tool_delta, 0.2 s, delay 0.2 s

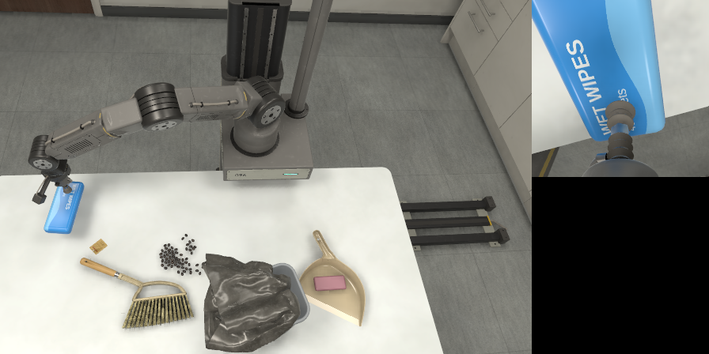R -481 1159 633, 0 100 0, -100 0 3, 0. Camera 1266, 9 85 53, 99 -10 0

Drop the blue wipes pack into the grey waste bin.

R504489482500500500500
